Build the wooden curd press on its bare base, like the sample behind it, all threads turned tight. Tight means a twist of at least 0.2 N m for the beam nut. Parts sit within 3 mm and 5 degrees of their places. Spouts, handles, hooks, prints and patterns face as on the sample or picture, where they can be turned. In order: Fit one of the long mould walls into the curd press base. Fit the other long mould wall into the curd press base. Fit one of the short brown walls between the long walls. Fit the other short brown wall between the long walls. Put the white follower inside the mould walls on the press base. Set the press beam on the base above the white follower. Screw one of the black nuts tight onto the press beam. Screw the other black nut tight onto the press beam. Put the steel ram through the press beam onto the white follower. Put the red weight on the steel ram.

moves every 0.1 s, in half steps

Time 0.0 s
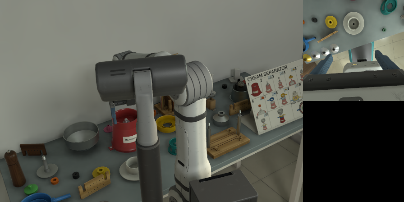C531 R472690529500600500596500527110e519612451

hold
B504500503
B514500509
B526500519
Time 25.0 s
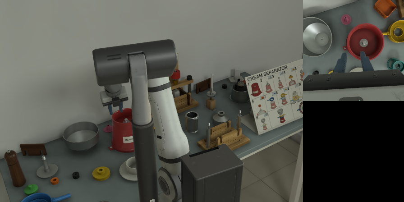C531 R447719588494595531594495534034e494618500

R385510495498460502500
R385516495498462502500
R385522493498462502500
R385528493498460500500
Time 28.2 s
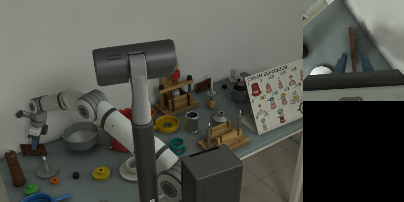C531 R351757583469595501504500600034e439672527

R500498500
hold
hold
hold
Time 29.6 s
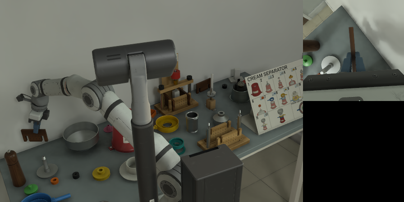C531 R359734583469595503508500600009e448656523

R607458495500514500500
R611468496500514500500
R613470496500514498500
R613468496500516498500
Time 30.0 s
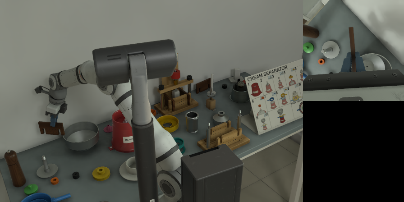C531 R382727582469595506518499598009e463638518

R613468496498516498500
R611468496498516500500
R611470498500514500500
R613470498500514500500
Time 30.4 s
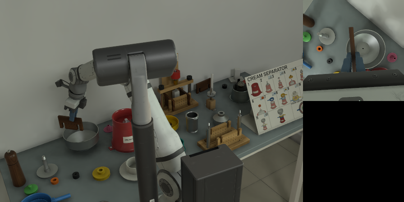C531 R402721582470595509528500596009e478627511

R613468498500514498500
R611468496498516498500
R611468496498516498500
R613470496500516500500
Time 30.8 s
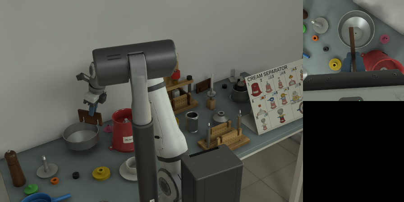C531 R427714581471595512539500592009e491619502

R613472498500514500500
R613478498500514498500
R613486498500516498500
R615492497500516498500
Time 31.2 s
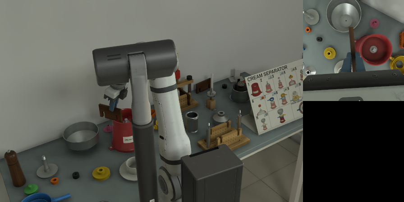C531 R448710580472595515547500588009e502615493

R615496497500516500500
R615500498498516500500
R616502499498516498500
R616500499500516498500
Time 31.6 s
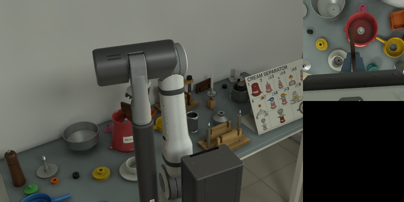C531 R474709580474595518558500581009e508613486

R617500497500516498500
R617500497500516498500
R616502499498516500500
R615502498498516500500
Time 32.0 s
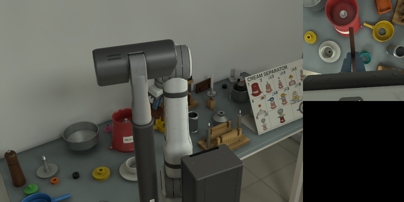C531 R498709579477595521567500574009e512613482

R616502499500516498500
R616502499500516498500
R616502499500516498500
R616504499498516500500
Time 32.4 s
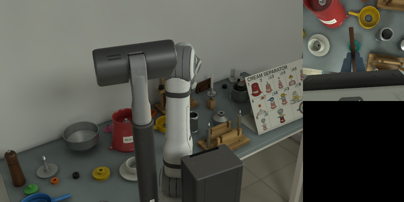C531 R519710578479595523574500567009e515613482

R616504499498514500500
R618506499500514498500
R616512501500516498500
R608532499500516498500
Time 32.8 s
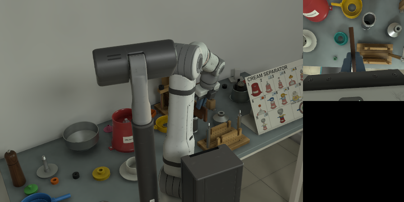C531 R543711577481595525580500559009e520613487

R598554501500514498500
R575576501500510500500
R551586502500506500500
R528580502
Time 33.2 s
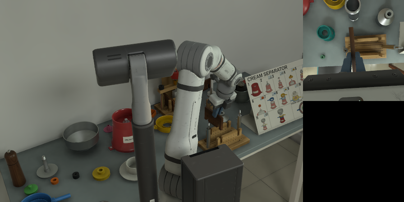C531 R561725577483595527586500552009e528617496

R512560500500502498500
R502532498
hold
hold
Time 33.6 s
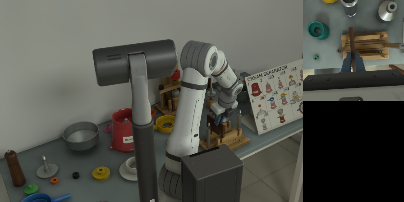C531 R563733577484595527586500551009e531618501

hold
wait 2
R502506502
R502514502
R502518502
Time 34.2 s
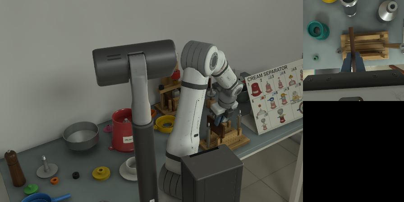C531 R563734577484595527586500551009e532619502

R500518500
R500524498
R500532500
R500538500
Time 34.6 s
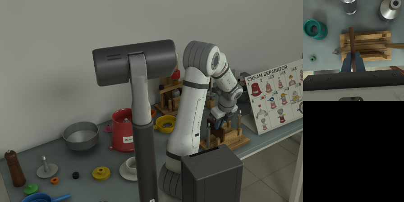C531 R563740577484595527586500551009e534620504

R500540500
R500540498
R500538500
R500532500
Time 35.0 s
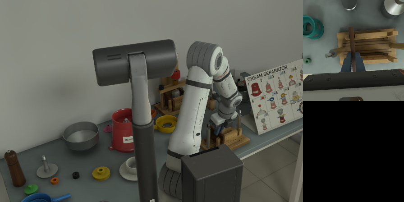C531 R563748577484595527586500551009e537623509

R500524500
R500512500
hold
hold
hold
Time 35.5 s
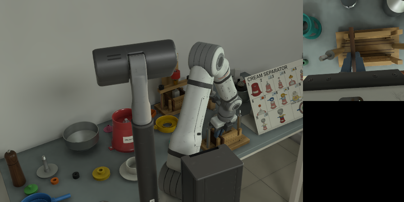C531 R563751577485595527586500551009e538624511

R500500500500500500514
hold
hold
hold
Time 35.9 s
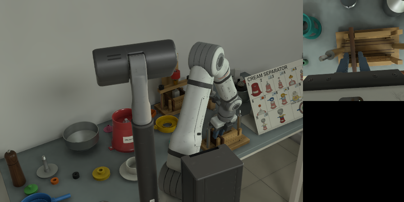C531 R563751577485595527586500551023e538624511

hold
hold
R500488500
R500470500
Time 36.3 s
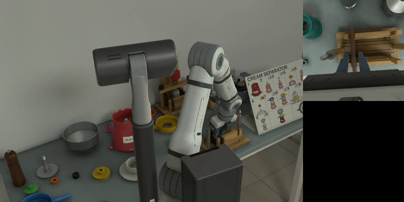C531 R563750577484595527586500551023e538624511

R500446500
R500424498
R500412500
R500408500
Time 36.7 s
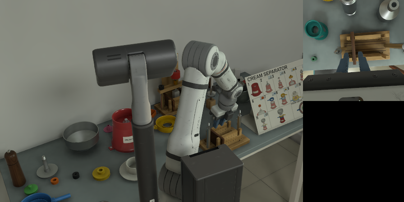C531 R563734577485595527586499551023e533619503

R500422500
R500440500
R500464500
hold
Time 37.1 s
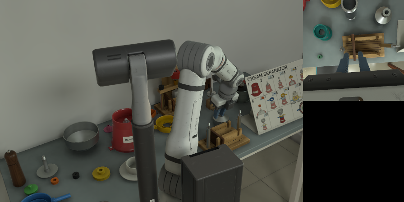C531 R563723577485595527586500551023e528616496

R500496500
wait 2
B500500501
B500500505
B500500512
B500500521
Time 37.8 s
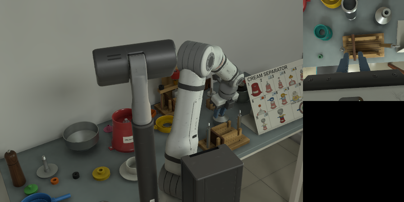C531 R563723577484595527586500551023e528616496

B500500530
B500500539
R498500502 B500500547
B500500555
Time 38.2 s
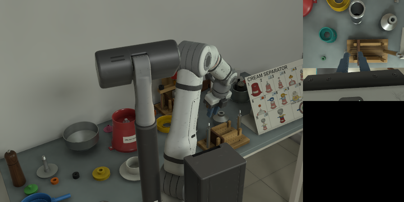C531 R555723580483595526582500557023e526616497

B500500563
B500501571
R498500499 B500501578
B500501585
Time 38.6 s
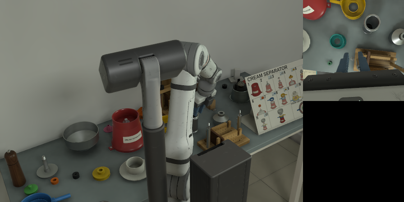C531 R541723584480595524575500566023e521616497

B500501591
B500501597
B500502604
R500500500 B500502610
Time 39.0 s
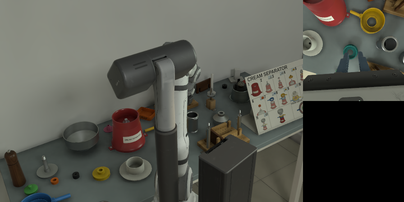C531 R515723586475595519561500580023e513616498

R497500501 B500503615
R497500500500498500500 B499502620
B500504622
B500505625
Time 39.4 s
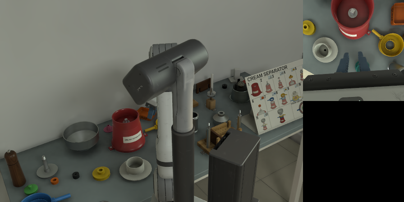C531 R489723583472595513543500590023e504616496

B499503628
B500506627
B502508625
B499504624
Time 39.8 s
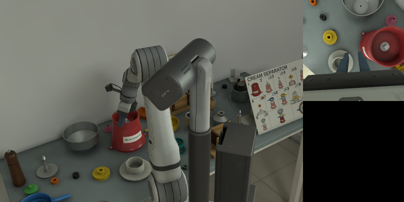C531 R452723569470595505514499599023e495616492

B500507623
B502510617
B499505612
B499508611
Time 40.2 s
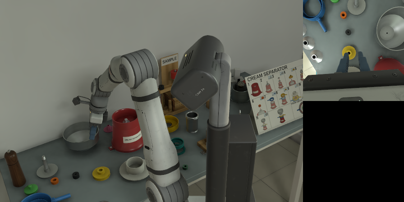C531 R425723549469595496486500599023e486616485

B501512604
R495500493 B497507599
B498510600
B499513593
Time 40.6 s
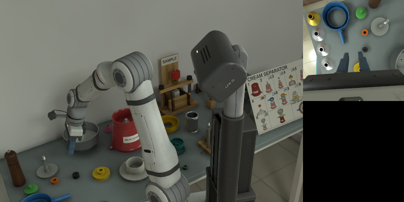C531 R405723525471595488463500593023e480616477

B497509591
B497512590
B498514582
B495512578
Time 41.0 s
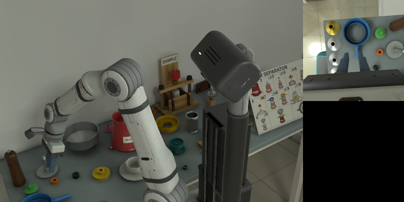C531 R394723503474595484448499585023e476616470

R504500511 B496514574
B497516568
B496515566
B497516559
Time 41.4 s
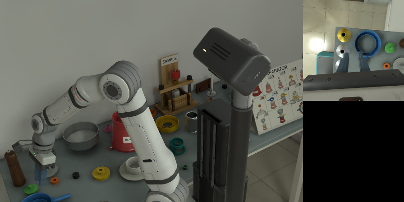C531 R389723485476595480434500575023e475616465

R499500497500502500500 B498517552
B499516547
B500517539
R501500498 B500517528
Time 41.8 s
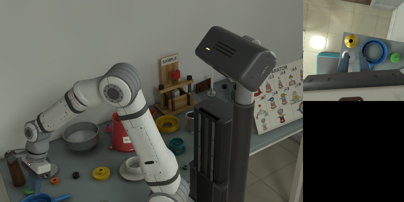C531 R387723473478595478428500570023e474616461

B499517520
B499517514
R500500500 B496517510
B491517508
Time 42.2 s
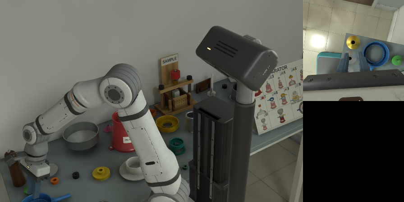C531 R387723471479595478427500568023e475616461

B486517507
B481516510
R499500502 B476516513
B471515514
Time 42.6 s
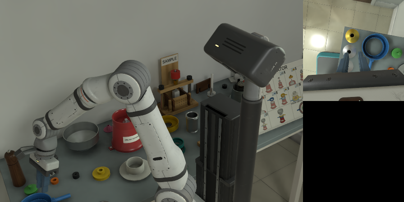C531 R394723479478595478428500570023e482616467

B467514514
B463514514
B458513513
B454512513
